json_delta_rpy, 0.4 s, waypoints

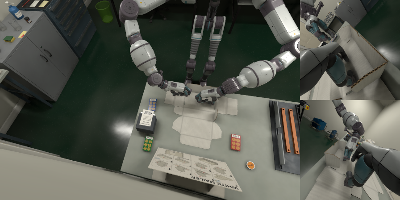R 710 -123 77, 4 36 -93, 1 93 36, 26, tips 24 26 133, 25 91 135, 9 54 93. L 707 39 1, 24 -1 -97, 1 100 -1, 22, tips 23 -29 132, 25 -88 132, 8 -54 91. Base. Camera 1284 -102 1094, -43 -21 -88, -24 96 -12

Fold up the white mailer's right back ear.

{"right": {"position": {"x": 72.0, "y": -29.8, "z": -37.6}, "rotation": {"roll": -11.6, "pitch": 2.5, "yaw": 0.8}, "thumb": {"thumb_x": -0.4, "thumb_y": 0.2, "thumb_z": -0.3}, "index": {"index_x": 0.0, "index_y": 0.0, "index_z": -0.1}, "middle": {"middle_x": 0.0, "middle_y": 0.0, "middle_z": 0.1}}, "left": {"position": {"x": -1.6, "y": 3.2, "z": -16.8}, "rotation": {"roll": 0.5, "pitch": 0.1, "yaw": -0.4}, "grip": 0.20, "thumb": {"thumb_x": 1.0, "thumb_y": 1.9, "thumb_z": 2.0}, "index": {"index_x": -0.1, "index_y": -1.4, "index_z": 3.1}, "middle": {"middle_x": 0.0, "middle_y": -0.1, "middle_z": -0.8}}, "base": {"forward": 0.2, "left": -0.2, "turn_left": 0.0}}
